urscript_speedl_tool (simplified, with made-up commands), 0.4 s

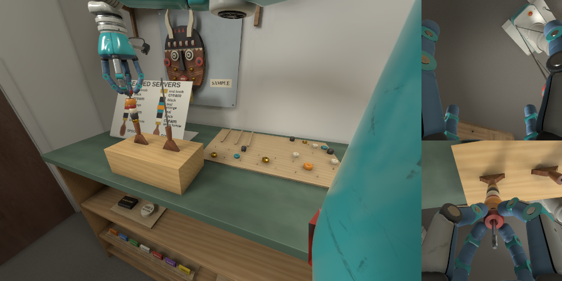R -235 43 422, 1 100 0, 28 0 -96, 22, tips 0 -15 123, 18 0 123, 0 21 123, -17 0 123. L -390 -172 37, 0 100 0, 66 0 75, 126, tips 0 73 123, 73 0 123, 0 -73 123, -73 0 123. Base. Head -49 26. Camera 1102, 0 44 90, 100 0 0

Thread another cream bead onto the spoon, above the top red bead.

right: speedl(in_tool([0.040, -0.003, -0.146, 0.00, 0.00, 0.02]), a=5)
right: rq_move(145)
right: set_thumb([0.000, -0.041, 0.000])
right: set_index([0.035, 0.000, 0.000])
right: set_middle([0.000, 0.032, 0.000])
right: set_ring([-0.038, 0.000, 0.000])
left: speedl(in_tool([0.000, 0.000, 0.000, 0.00, 0.00, 0.00]), a=5)
left: rq_move(0)
left: set_thumb([0.000, 0.000, 0.000])
left: set_index([0.000, 0.000, 0.000])
left: set_middle([0.000, 0.000, 0.000])
left: set_ring([0.000, 0.000, 0.000])
set_base([0.000, 0.000, 0.000])
set_head([0.00, 0.00])
